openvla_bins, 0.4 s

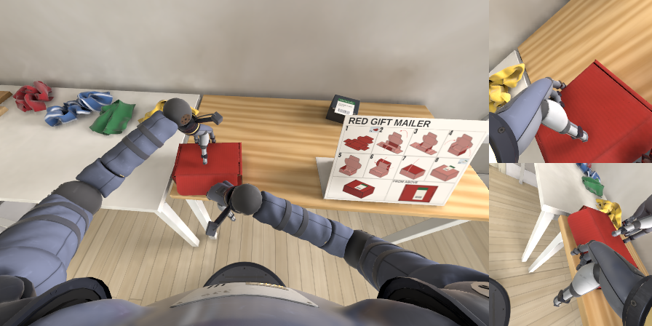R -82 149 632, 0 57 82, -74 -55 39, 69, tips 15 -12 123, 18 100 126, 7 43 75, -10 40 66, -21 39 60. L -131 -41 689, 8 80 59, -17 60 -79, 73, tips 17 10 124, 15 -112 121, 7 -43 74, -10 -40 66, -21 -39 59. Base. Head 0 55. Camera 1429, 0 -57 -82

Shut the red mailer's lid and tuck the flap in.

127 104 116 128 130 130 188 128 128 128 126 127 128 128 128 128 128 128 128 128 128 128 128 120 123 84 121 133 156 127 129 128 129 132 129 128 128 128 128 128 128 128 128 128 128 128 128 128 128
